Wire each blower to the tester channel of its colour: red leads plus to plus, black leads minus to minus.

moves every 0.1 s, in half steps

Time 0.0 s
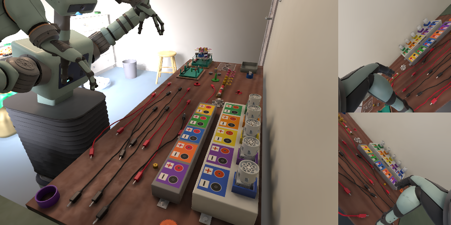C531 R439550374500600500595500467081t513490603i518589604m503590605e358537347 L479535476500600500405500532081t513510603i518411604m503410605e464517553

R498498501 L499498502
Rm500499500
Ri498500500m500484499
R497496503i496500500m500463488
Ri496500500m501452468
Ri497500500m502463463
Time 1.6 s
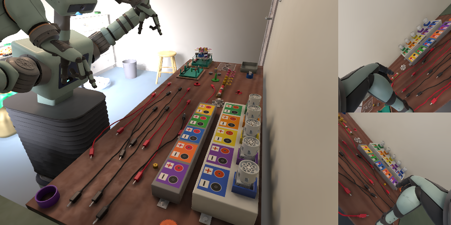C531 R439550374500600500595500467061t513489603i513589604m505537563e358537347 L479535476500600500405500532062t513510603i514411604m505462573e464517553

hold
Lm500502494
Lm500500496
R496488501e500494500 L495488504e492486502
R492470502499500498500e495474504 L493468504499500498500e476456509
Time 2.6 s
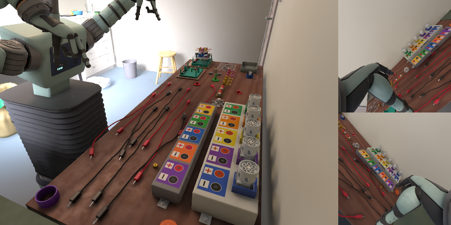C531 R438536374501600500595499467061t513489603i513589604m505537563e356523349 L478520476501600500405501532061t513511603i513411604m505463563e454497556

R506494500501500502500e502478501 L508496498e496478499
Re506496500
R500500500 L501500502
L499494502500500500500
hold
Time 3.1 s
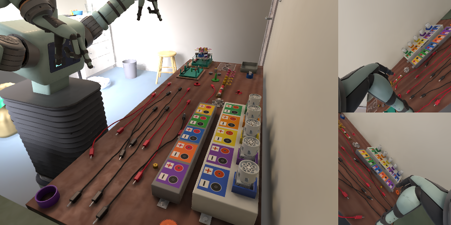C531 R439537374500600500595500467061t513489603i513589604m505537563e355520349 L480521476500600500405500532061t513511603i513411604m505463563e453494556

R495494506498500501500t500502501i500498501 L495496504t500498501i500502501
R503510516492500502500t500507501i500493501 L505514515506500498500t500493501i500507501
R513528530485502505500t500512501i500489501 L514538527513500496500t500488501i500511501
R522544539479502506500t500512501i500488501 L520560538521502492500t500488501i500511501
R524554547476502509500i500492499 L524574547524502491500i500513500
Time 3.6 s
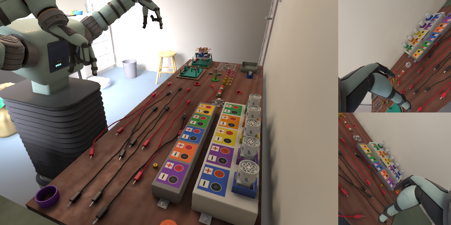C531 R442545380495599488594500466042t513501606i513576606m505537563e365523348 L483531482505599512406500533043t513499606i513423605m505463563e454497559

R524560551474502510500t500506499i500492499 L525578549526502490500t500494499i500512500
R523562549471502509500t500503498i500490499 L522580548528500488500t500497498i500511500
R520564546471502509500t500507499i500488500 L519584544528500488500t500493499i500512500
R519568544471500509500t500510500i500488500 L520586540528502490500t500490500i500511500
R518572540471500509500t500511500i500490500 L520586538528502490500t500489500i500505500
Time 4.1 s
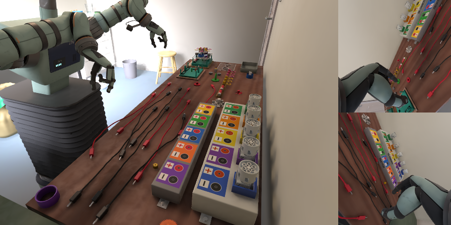C531 R449564391486591462594499465025t513511605i513561605m505537563e388528353 L490555495515592537406501534024t513489605i513441606m505463563e458506562

R517572537472502510500t500511500i500496500 L517588537526502488500t500489500i500504500
R514574533472502510500t500510500i500497500 L514590533526502488500t500493500i500501500
R511578530473502508500t500506499i500492498m500500499e574502553 L514592531526502490500t500494499i500511498m500500499
R509580524473502508500t499500500i499499500e573496562 L512594526528502490500t499500500i499502500
R508580519474502510500t500502500i500499500e570496569 L510596520528500488500t500498500i500502500
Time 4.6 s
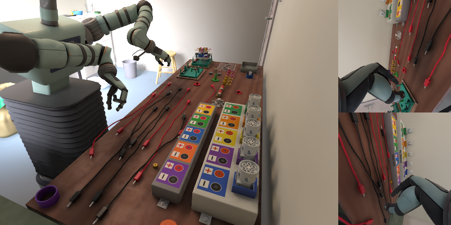C531 R453585398478576439593498463012t513521604i513554605m505537562e410528367 L495581504524577559407502536012t513480604i513447605m505463562e464517557

R504576513474502510500t501514497i502489497m500500499e564502569 L506594515526500488500t501486497i502510497m500500499
R501570510478502509500t500501500i500501500m500500501e555508567 L503588512524502491500t500498500i500498500m500500501
R500556506487502504500t500499501i499503501e538512549 L500570506515502494500
R497540503494500502500t499494501e520520525 L497550503505500496500t499505501
R496520501 L496526499502500499500
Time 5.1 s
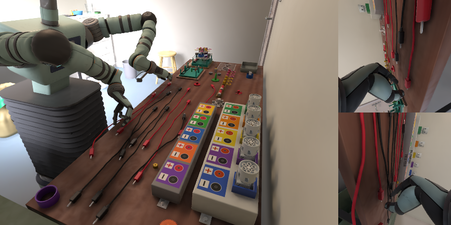C531 R454601400473565429593497462010t513523605i513555605m505537563e422529382 L496601507529566570407502537010t513477604i513445605m505463563e470530547

hold
R498498499 L498496499
hold
hold
hold
R496494501 L498494501
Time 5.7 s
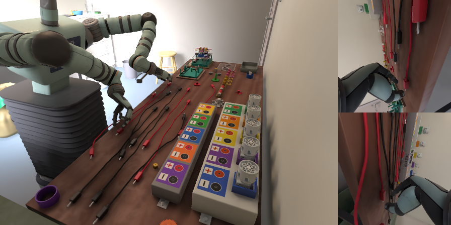C531 R453602400473565429593498462011t513523604i513555605m505537563e422530382 L496601506529566570407502537011t513477604i513445605m505463563e470531547

L496492499
R496494501
hold
hold
R500516500500502500500 L501516502
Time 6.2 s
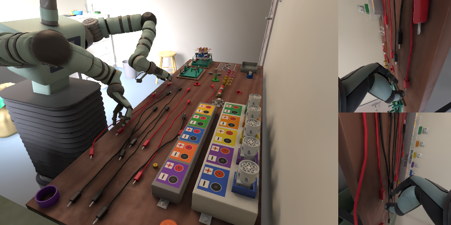C531 R453601400473565429593497462011t513523604i513555605m505537563e422529382 L496601506529566569407502537011t513477604i513445605m505463563e470530547

R501532502500504500500 L503534503
R501532502 L503534503
R498524501 L501522502
R498510501 L496510499
hold
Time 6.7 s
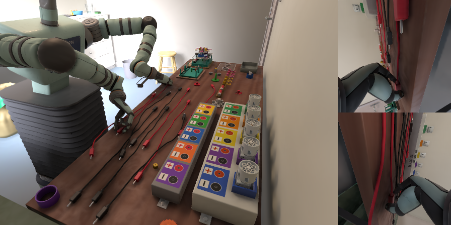C531 R454608400472565429592497461011t511523604i512556606m505537563e424534384 L497608507529566570407502537011t511477604i512444605m505463563e471535545

Rt502499501 L498504501
Lt502501501
Rt503499501 Lt503501501
L498500501
R498500499 L498498501
Rt504499500 Lt504502500
hold
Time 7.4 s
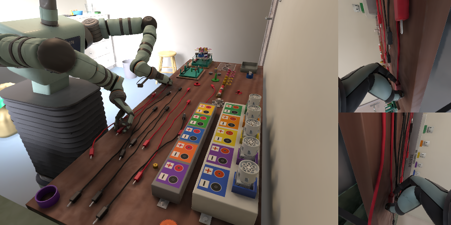C531 R454608400472565429592497461011t511523605i512556605m505537563e424534384 L497608507529566570407502537011t511477605i513444605m505463563e471535545

Rt505499500 Lt505502500
hold
Rt504502501i501497500 Lt503498500i500502500
Rt502505500i501495500 Lt501496500i500504500
Ri501494500 L498500501500498500500i500505500
R498500499t502507500i501493500 Lt501496500i500505500
Rt501506500i501492500 Lt501496500i501506500
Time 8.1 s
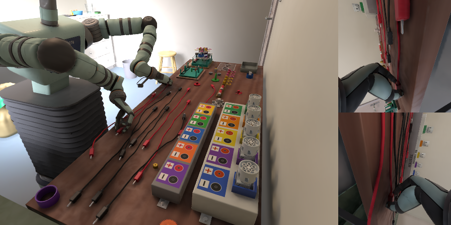C531 R454607400472565429592497461005t512527605i513553607m505537563e424534384 L497607507529566570407502536007t512474604i513446606m505463563e471535545

Rt501505500i501491499 Lt501496500i501507499
Rt501506500i501490499 L496500501t501496500i501508499
Rt501505498i501490497m500500499 Lt501496500i501509499
Rt502511496i503485495m500500497 Lt501496500
Rt503516493i504479491 Lt501497499i501508498m500500499
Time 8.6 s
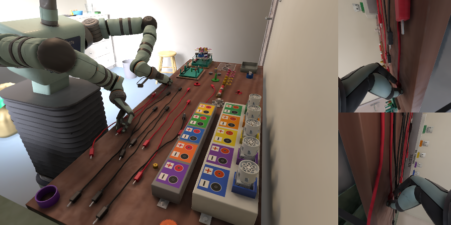C531 R454607400472565429592497461001t512530604i513550607m505537561e424534384 L497607507529566570407502536002t512471605i513449607m505463563e471535545

Rt503517493i504479491m500500497 Lt501491497i502513495m500500497
Rm500500497 Lt502485494i503519492
Rt502516494i504479492 Lt502485494m500500497
Rm500500497 Lt502484494i504520492m500500497
hold
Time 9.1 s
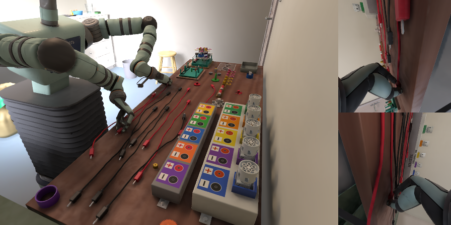C531 R454607400472565429592497461000t512531604i513550607m505537557e424534384 L497607507529566570407502536000t512470604i513450606m505463559e471535545

Lm500500497
R496500501m500500498 L496498501
R496496501 L496494501
R496490501 L498490501m500500498
R496490501m500500498 L498490501t502487496i503516494m500500498
Rt502512496i503484494 Lt501492497i502511496m500500498
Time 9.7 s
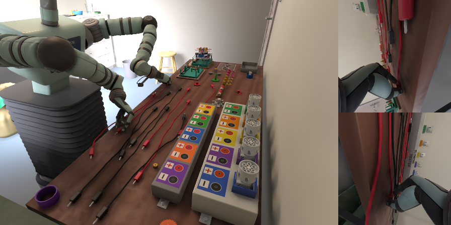C531 R454607400472565430592498461000t512530604i513549607m505537555e424533384 L497606507528566570407502536001t512470604i513451606m505463555e471534546

Rt501508498i502488496m500501498 Lt501493498i501510497m500500498
Lt501492498
Ri501489496 Li501509497
Ri502490497
hold
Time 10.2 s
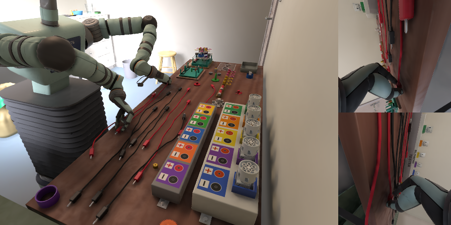C531 R454606400472565430592498461002t512528605i513548606m505538553e424533384 L497606507528566570407502536002t512472605i513451606m505463554e471534546

L496498499
hold
hold
hold
R499474502505498496500t502511497 L498474499494502500500t502490497
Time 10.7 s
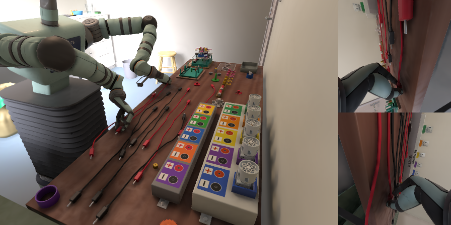C531 R454606400472565430592498461002t512529605i514549607m505538553e424533384 L497606507528566570407502536002t512472605i513451606m505463554e471534546

R499450504510496491500e480476475 L496450495487502500500
R498434507516494485500e470472463 L494432493479504500500
R498428507523492479500e458472450 L493422492471506500500
R500428506527492477500t502511496i501488496 L497418488466506500500t502489497i502510497
R502426508527490477500t502513496i501486495 L496418487465506500500t501487496i502512496m500499499
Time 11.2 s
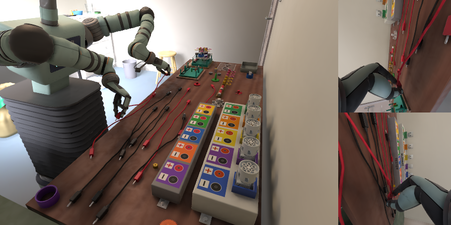C531 R455590402487580441593490466002t512529605i514549607m505538553e414524373 L496589504531579552408510539002t512471605i513451606m505463554e466524558

R504428507525490478500t503515495i502484494 L497422484465506500500t501489497i502510497
R508428506525490478500t503517494i503483493 L499422482465506500500t501488496i502513495
R510430505527490477500t503515495i503485494 L498424478465506500500t502490497i502511496
R511430507527490477500t503517494i503483494 L498426473465506500500
R512432507527492477500t503519493i503482493 L499428469466506500500t501491497i501510497
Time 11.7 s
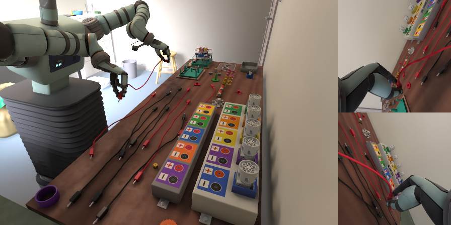C531 R458571405510592463593478471002t513529605i514549606m505538553e400519362 L496569497533592521411523539002t512471605i514451606m505462553e458517571

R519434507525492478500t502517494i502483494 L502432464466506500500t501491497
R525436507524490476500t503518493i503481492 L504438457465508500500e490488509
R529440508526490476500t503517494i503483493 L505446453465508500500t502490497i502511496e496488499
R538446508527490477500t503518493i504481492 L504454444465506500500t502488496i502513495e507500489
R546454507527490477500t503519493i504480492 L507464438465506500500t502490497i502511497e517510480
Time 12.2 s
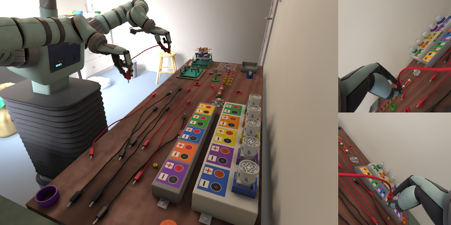C531 R467555408532594488589465472001t512529605i514548606m505538553e391519357 L497554484533594488413535535002t512471605i513451606m505462553e456514572

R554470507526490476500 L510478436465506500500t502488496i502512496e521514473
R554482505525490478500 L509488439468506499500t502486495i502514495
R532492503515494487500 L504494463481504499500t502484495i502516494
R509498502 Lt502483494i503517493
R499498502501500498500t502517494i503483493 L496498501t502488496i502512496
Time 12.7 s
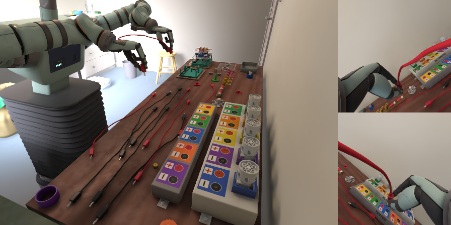C531 R478551409546589505586458471001t513529605i513548606m505538553e390523355 L500551471532589467414542530002t512471605i513451606m505462553e460517567

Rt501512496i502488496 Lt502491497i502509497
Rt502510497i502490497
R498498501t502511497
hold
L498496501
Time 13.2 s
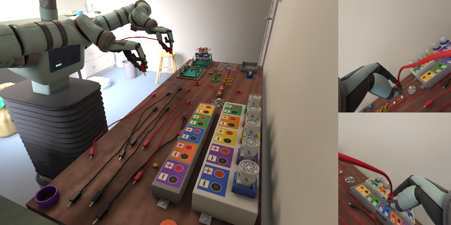C531 R478551409546589506586457471002t513529605i514549607m505538553e390523355 L499551471532589467414542530002t513471605i514451606m505462553e460517567

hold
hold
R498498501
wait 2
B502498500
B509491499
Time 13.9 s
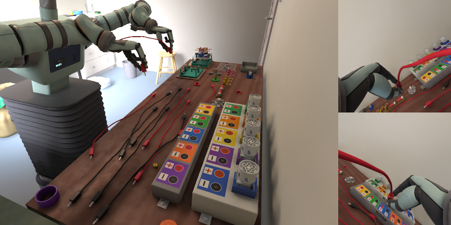C531 R478550409546589505586457471002t513529605i514549607m505538553e390523355 L500550471532589467414542530002t513471604i514451606m505462553e460517567

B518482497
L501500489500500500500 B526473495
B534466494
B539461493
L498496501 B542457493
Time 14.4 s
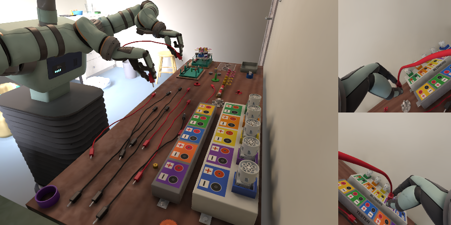C531 R488551383546589505585458469002t513529605i514549607m505538553e397524334 L510551444531589466415542531002t513471604i514451606m505462553e471517545

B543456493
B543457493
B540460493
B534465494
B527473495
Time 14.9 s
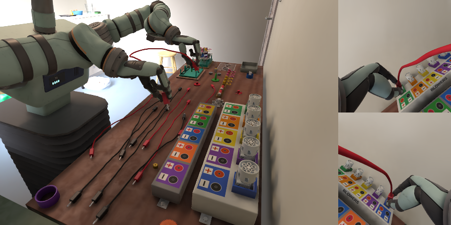C531 R498552352546589504584458467002t513529605i514549607m505538553e407523305 L522551413530589465416542534002t513471604i514451606m505462553e485517514

B519481496
B509490498
hold
hold
hold
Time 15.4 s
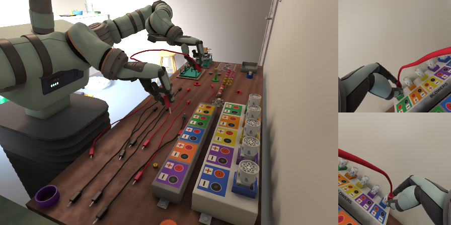C531 R498550348547588503584457467002t513529605i514549607m505538553e409523298 L523550409530588465416542534002t513471604i514451606m505462553e489517507

hold
hold
hold
R497496503
hold
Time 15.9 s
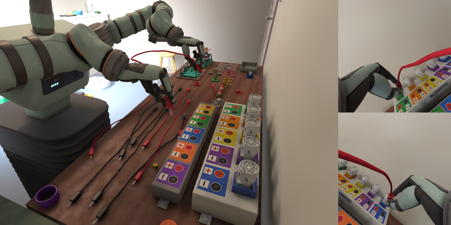C531 R499551348546589503584457466002t513529605i514549607m505538553e409523298 L524551408530589465416542534002t513471604i514451606m505462553e489517506

hold
hold
R499500498502500501500 L498498499
R503516495512500505500 L488498495497500503500
R506536492521500508500t500511496 L476498490493500504500
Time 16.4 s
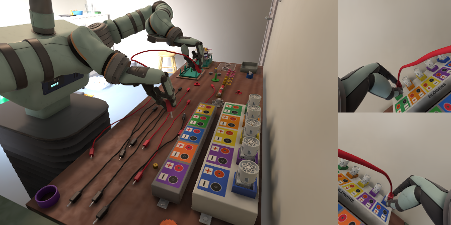C531 R500554347544589509585462464002t513529605i514549607m505538553e408524298 L522551407529588463415541533002t513471604i514451606m505462553e489517506

R507550489528498510500 L468502482492502507500
R509556489531498512500 L464508477490502509500
R511556488531500514500 L463522475486502510500
R510558491533500513500 L467536474485502513500
R510558493533498513500 L481548477485502513500
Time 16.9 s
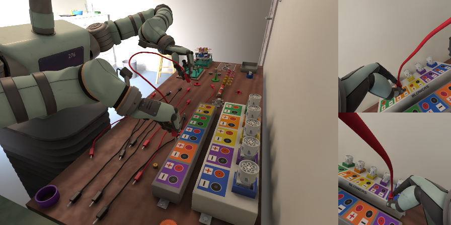C531 R503570345533587536589484457002t511530605i514549607m505538553e407532296 L513558400520586453412537530002t513471604i514451606m505462553e492520503

R512558492531498512500 L492552481484502511500
R512560492528500510500 L503548489490502509500
R511560495523500508500t503511497e511530503 L506542492495502506500
R507552496512500505500 L505532496e506520492
R505542496 L505522496e505510494
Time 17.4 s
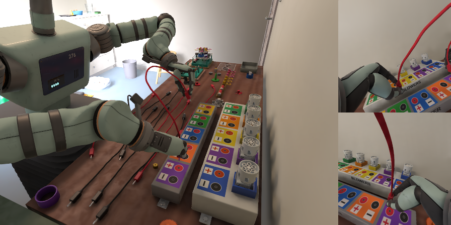C531 R506587344526581553590500456002t512529605i514549607m505538553e408540296 L515570397514584447410534529002t513471604i514451606m505462553e494529501

R502522499 L502510499
hold
hold
hold
hold
hold
